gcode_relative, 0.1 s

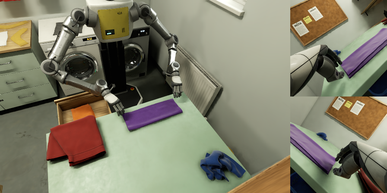R 641 -143 852, 54 18 -82, 79 23 57, 24, tips 15 31 134, 25 70 135, 6 71 135, -11 71 131. L 639 290 851, 54 -18 -82, -79 24 -57, 24, tips 15 -31 134, 25 -71 135, 6 -71 135, -11 -71 131. Base. Camera 1276 -277 1748, -59 29 -75, 39 92 5

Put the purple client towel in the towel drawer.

T1 G91 G1 X-0.6 Y-1.1 Z8.4 A-0.8 B1.4 C1.6 S24.1
T2 G91 G1 X-0.5 Y1.2 Z7.3 A0.7 B1.3 C-1.8 S24.4
